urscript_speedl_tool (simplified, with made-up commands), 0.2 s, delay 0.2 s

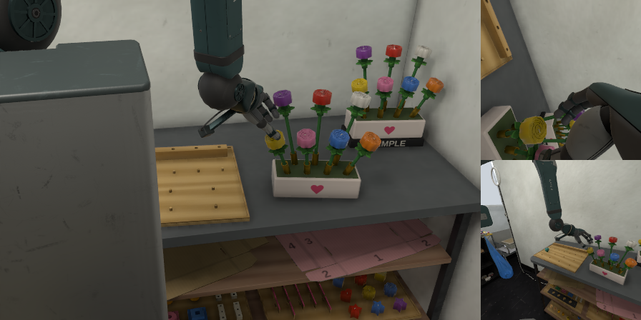R 79 470 940, 61 77 21, -8 -20 98, 49, tips 15 15 124, 24 79 126, 7 79 125. Base. Camera 669, 1 51 86, 100 -2 0

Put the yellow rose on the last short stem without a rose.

speedl(in_tool([-0.131, -0.053, -0.097, 0.08, -0.03, 0.12]), a=5)
rq_move(124)
set_thumb([0.000, 0.000, 0.000])
set_index([0.000, 0.000, 0.000])
set_middle([0.000, 0.000, 0.000])
set_base([0.000, 0.000, 0.00])
